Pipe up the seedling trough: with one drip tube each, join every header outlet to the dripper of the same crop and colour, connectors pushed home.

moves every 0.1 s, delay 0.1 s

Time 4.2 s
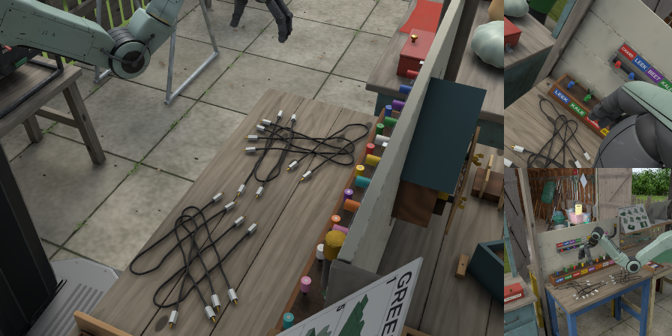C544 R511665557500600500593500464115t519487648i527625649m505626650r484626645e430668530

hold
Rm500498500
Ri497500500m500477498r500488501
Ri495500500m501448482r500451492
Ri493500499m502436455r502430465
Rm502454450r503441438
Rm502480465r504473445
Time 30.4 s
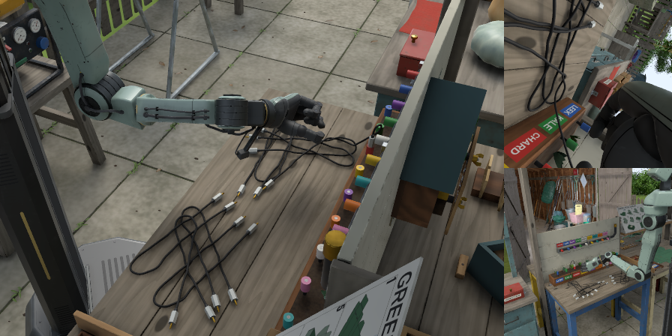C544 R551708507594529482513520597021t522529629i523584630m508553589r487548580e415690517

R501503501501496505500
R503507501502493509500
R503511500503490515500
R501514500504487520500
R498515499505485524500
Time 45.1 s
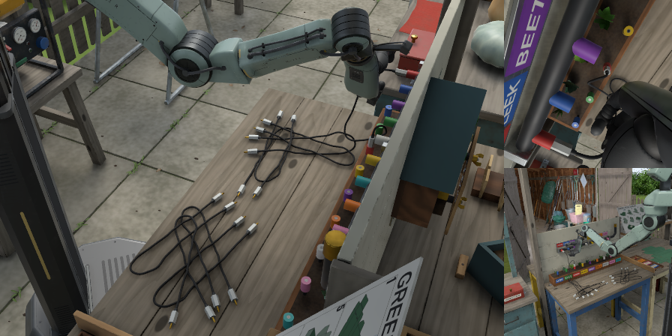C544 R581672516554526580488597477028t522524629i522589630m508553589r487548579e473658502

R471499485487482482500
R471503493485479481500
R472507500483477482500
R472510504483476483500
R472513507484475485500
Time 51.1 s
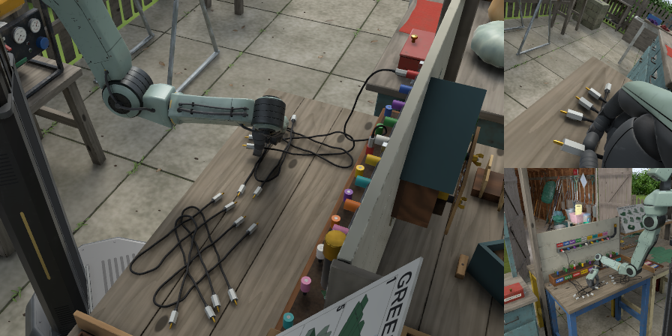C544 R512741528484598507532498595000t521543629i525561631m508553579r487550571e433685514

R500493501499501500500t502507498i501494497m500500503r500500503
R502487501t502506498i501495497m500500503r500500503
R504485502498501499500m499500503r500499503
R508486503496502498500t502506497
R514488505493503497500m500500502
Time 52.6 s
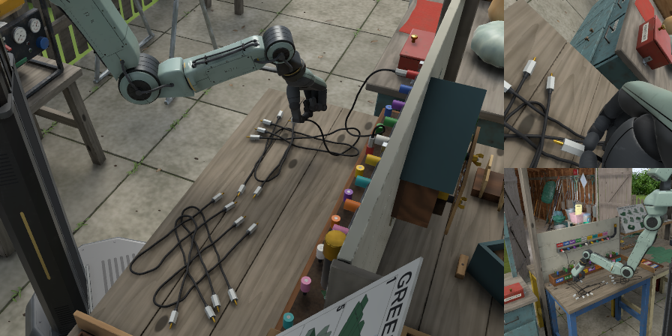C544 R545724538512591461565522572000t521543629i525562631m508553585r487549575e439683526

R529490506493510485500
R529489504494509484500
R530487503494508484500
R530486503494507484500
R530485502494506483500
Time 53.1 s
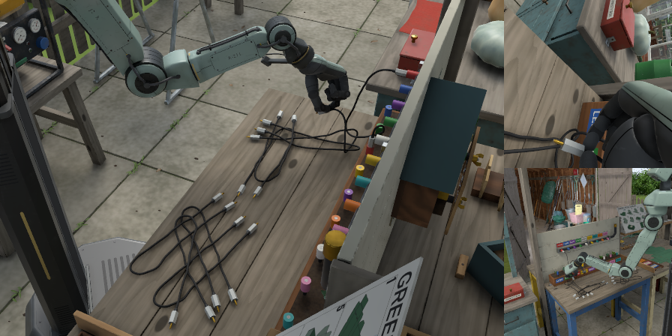C544 R563717540529580447581509558000t521543629i525562631m508553585r487549575e442682531

R530485500494505483500
R530484498494503483500
R530484496493501484500
R529484495491500484500
R525485492489499485500
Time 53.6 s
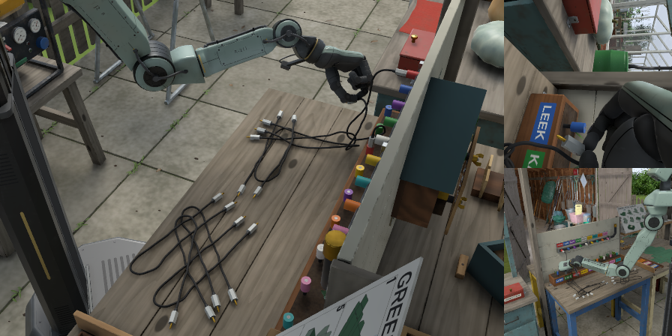C544 R580706539547561436584490553000t522543629i525562631m508553585r487549575e446679534

R520487488488498487500
R517488485487498488500t501507497i501494496
R514490484487498488500t501507497i501494497
R509492482487498490500m500500499r500500499
R504495481487498493500t501508496i502493496m500500498
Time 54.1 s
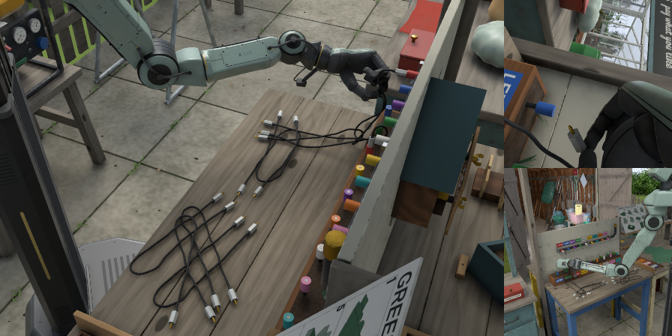C544 R590699530560532427580486559000t522544629i525560630m508553585r487549575e448678533

R502497482488499494500t501509496m500500497r500501498
R501498483490499494500i501492495r500501498
R501500485492499496500t500510495m500500498
R501503488494500497500t501510495i500491494
R502505491496500498500t502509496i502492495
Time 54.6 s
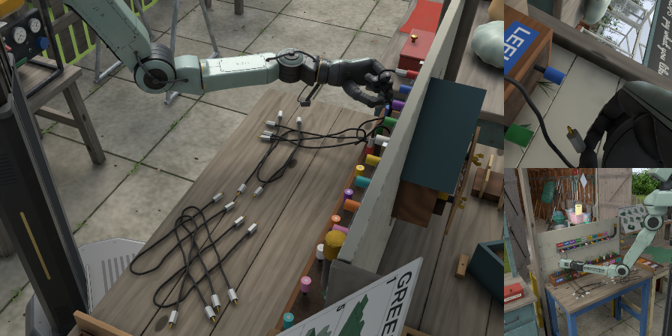C544 R591698522563514424577489562000t521544629i525561631m508553581r487550573e447679531

R503506495497499499500t501505498i501495497m500500501r500500501
R503507497m500500503r500499502
R503507497499500500500
R502504498
Ri501495497m500500501r500500501
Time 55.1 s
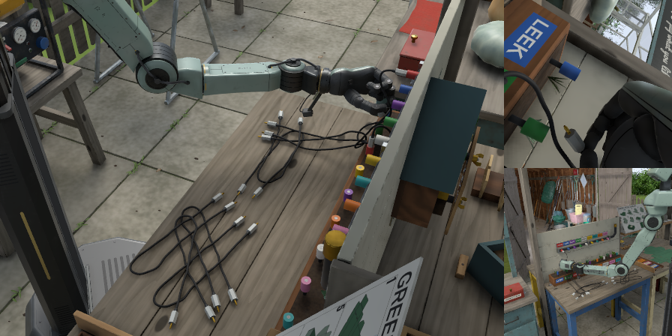C544 R592701520564510424577490563000t521545629i525561631m508553584r487549575e449678530

Rt502504498
R500500500
hold
hold
R500501499496500498500
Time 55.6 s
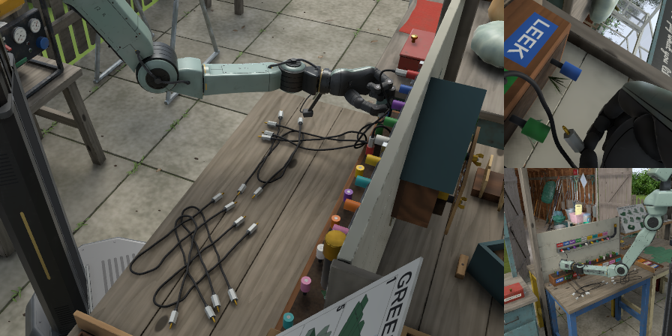C544 R592701520564511424577491563000t521544629i525561631m508552584r487549575e449678530

R499501499492500496500
R499501499490500495500
R499501500489500494500
R499502500489500494500
R499502500489500494500
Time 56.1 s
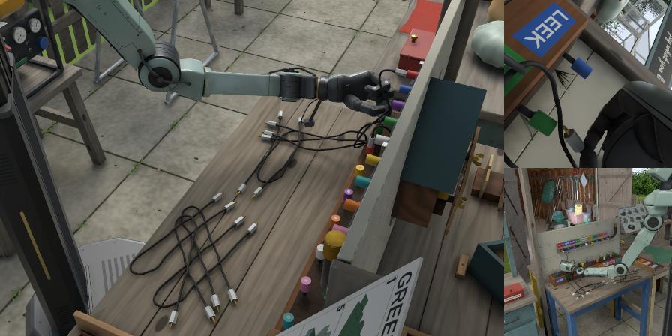C544 R592701519564490424576495564000t522544629i525561631m508552585r487549575e451677531

R499501499489500494500
R499501499489499494500
R500501499492499496500t501505498i501495497
Rt501506497
Ri501494496
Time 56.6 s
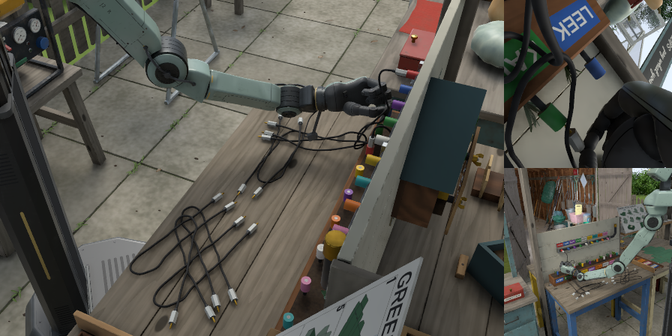C544 R591701519563473427575498566000t522544629i526561631m508553585r487549575e455675531

Rt501507497i501493496
Rt501508496m500500499r500500499
R500500499499500500500i502492495m500500498r500501498
R500500498497500500500t502509496m500500497r500501497
Rt501510495i501491494m500500497
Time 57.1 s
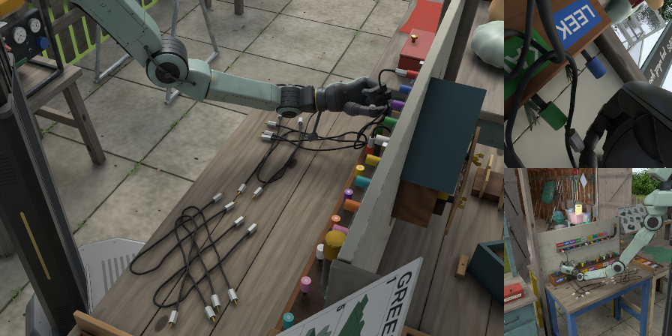C544 R591701519563472427576500565000t523544629i528561631m508553583r487550573e455675530

Rr500500498
Rt500510495i498490493m500501498
Rt500511494r500501498
Rt501512494m500500498
Rt503509496i502491493
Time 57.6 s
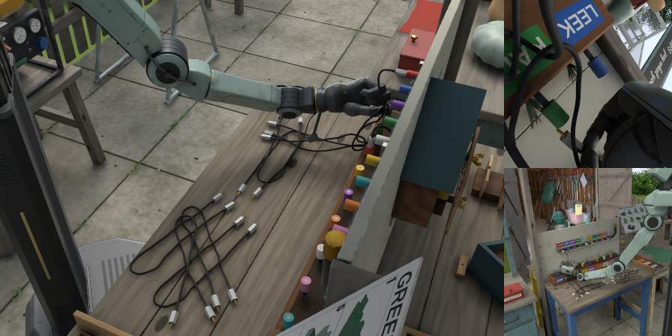C544 R591701519563472428576500565000t520545629i525561632m509553579r487551570e455675530

Rt502506497i501493495m499500500
Rt502504498i501495496m500500503r500499502
Rm500500504r500499503
Rr500499503
Rm500500502r500499502
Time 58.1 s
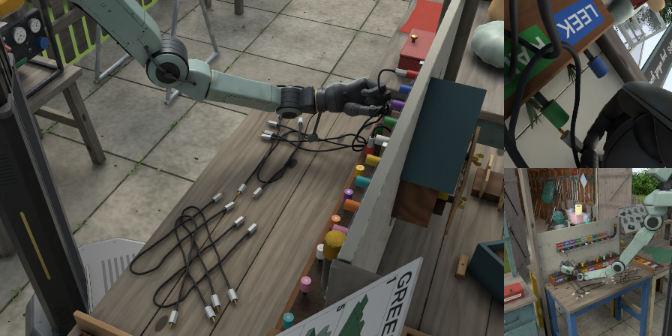C544 R591701519563472428576500565000t521545628i525562631m508553582r487550573e455675530

R498499504m500500502r500499502
R495499508
R496500507
hold
R500499500
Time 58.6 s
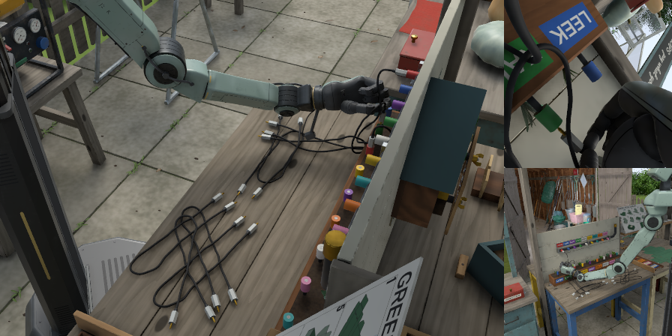C544 R590700521563472428576500565000t521545628i525562631m508553584r487549575e453676531

hold
hold
R500500500
R500501500
R501502500
R501503500
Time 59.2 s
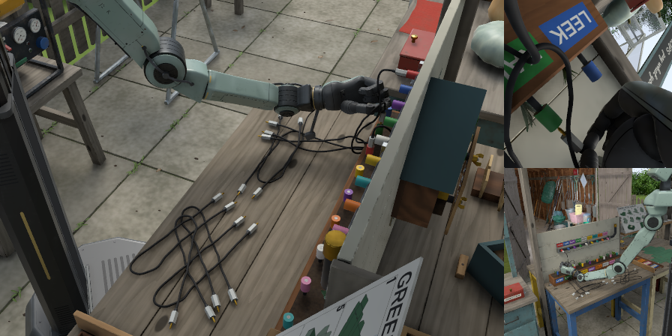C544 R590701521563471428576500565000t521545628i525562631m508553584r487549575e454675531

R500504499
R499505499
R499505499
R498507499
R498510499
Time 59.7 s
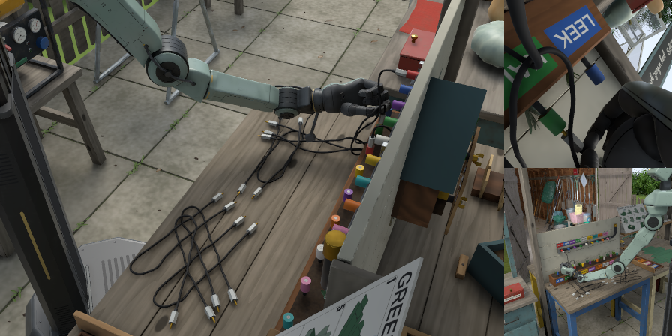C544 R590702521563471428576500565000t521545629i525562631m508553584r487549575e455674531

R499512500m500500501
R499513500r500500501
R499513500t504505498i501494497
R498514500t505506497
R498516500t505507496i501493496
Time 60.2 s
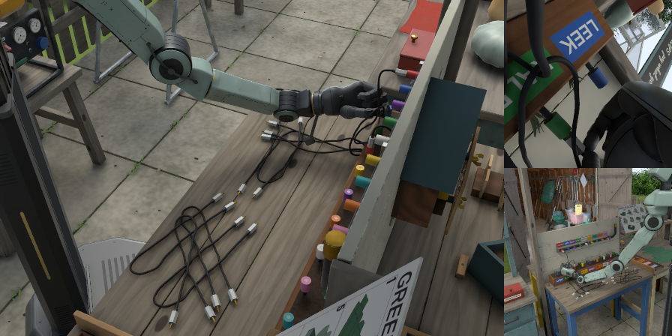C544 R589704521562470428576499565000t517544630i525561631m508553585r487549576e458673532

R498516500500499502500t506509496
Rt507508496r500500499
Rt506506497i501495497
Rt506507496i501494496r500501500
hold
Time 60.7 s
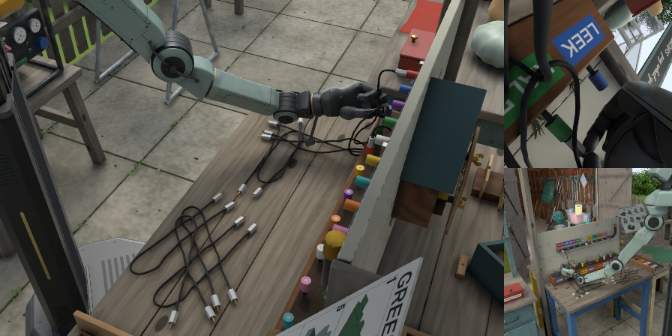C544 R589705521563470428575499566000t516544630i525561631m508553585r487549575e459672532

R498515499
R498516499
R498518499
hold
R497518499
hold
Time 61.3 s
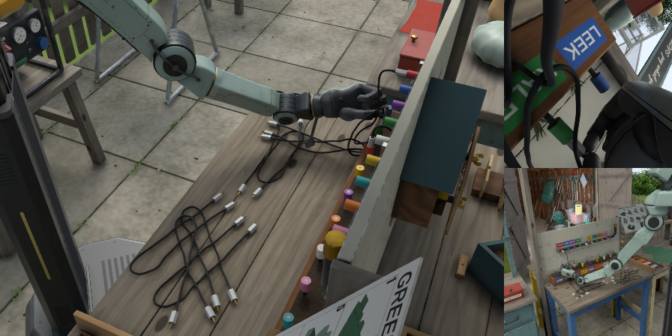C544 R590706521563470428575499566000t516544630i525561631m508553585r487550576e460671532

hold
R499507499500500501500t507506497i501495497m499500501r500499501
R500501500500500500500t507503497i501499498m499500502
R500499500t506494500i499511500m500500503r500499503
R499498501t505487499i497522500r500500503
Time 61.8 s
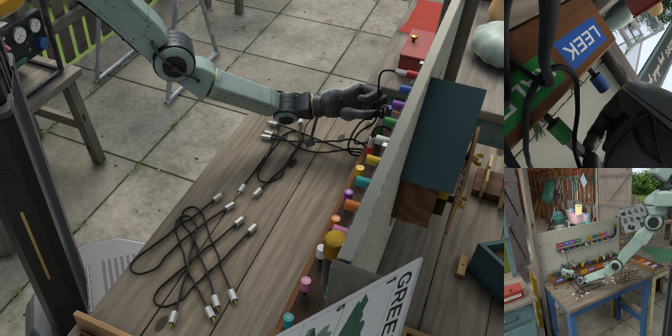C544 R590705522563470428575499566000t518543630i526561630m508553586r487549576e458672532

R493499507t504485501i497522501m500500503r500500503
R487499516t502486501i498513500
R481502527502499502500t501491499
R478506533506498504500t501498499
R479511533514499505500t500502499
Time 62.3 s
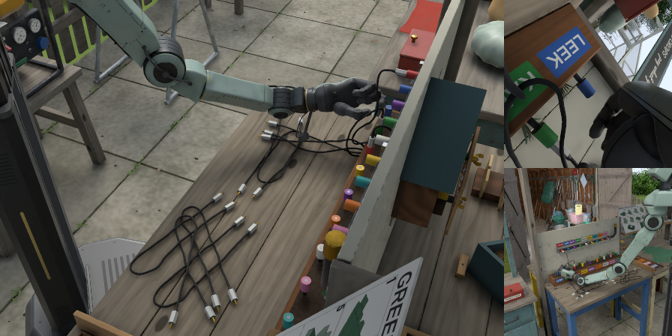C544 R583706530564474428575499567024t523525629i523584630m508553590r487549580e447679534

R483513530522500506500
R484510520527503503500t499502500
R483503507530508500500
R482501500531510499500
R481501499531510500500
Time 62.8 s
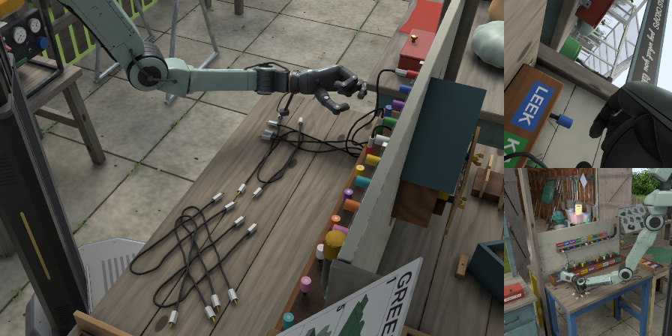C544 R573712541560514421579473555021t522528629i523584630m508553590r487549580e437683537

R481503501531510501500
R482504504531509502500
R483506506532508504500
R483506507532507505500
R482508507531506507500
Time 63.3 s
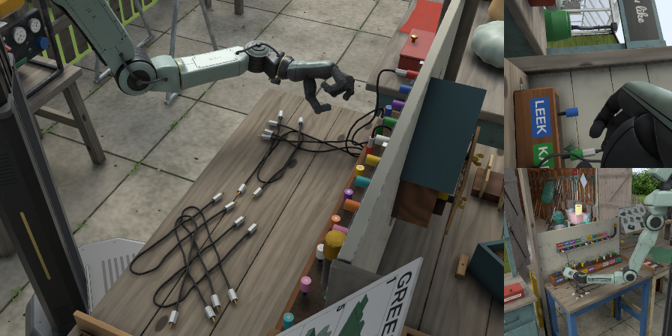C544 R562716543545561435587454518021t522528629i523584630m508553590r487549580e430685536

R481509508531505509500
R480510510531504510500
R480511512530503511500
R478513513529502512500
R476513514528501513500
